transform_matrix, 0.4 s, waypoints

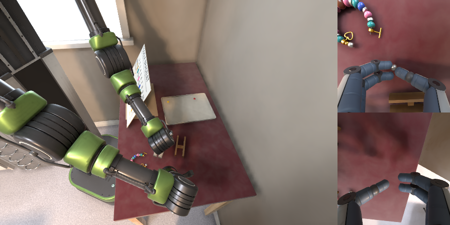R 589 -141 57, 3 3 -100, 68 -73 0, 17, tips 0 -17 130, 12 17 131, -12 16 131. L 479 19 14, -14 -2 -99, -6 100 -1, 2, tips 0 11 128, 12 -11 131, -12 -6 129. Base. Camera 625 -303 732, -20 61 -77, 94 35 2
right matrix: 0.729 0.684 0.027 0.589 0.683 -0.730 0.026 -0.141 0.037 -0.001 -0.999 0.057; gripper: 0.017; thumb: 0.000 -0.017 0.130; index: 0.012 0.017 0.131; middle: -0.012 0.016 0.131
left matrix: -0.988 -0.058 -0.141 0.479 -0.056 0.998 -0.018 0.019 0.142 -0.010 -0.990 0.014; gripper: 0.002; thumb: 0.000 0.011 0.128; index: 0.012 -0.011 0.131; middle: -0.012 -0.006 0.129
base: 0.000 0.000 0.000

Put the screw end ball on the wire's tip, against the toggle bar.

right matrix: 0.983 0.181 0.003 0.599 0.181 -0.983 0.011 -0.140 0.005 -0.010 -1.000 0.054; index: 0.012 0.016 0.131
left matrix: -0.984 -0.162 -0.076 0.439 -0.159 0.986 -0.046 -0.037 0.083 -0.033 -0.996 0.003; gripper: 0.000; thumb: 0.000 0.009 0.127; index: 0.012 -0.007 0.129; middle: -0.012 -0.007 0.130
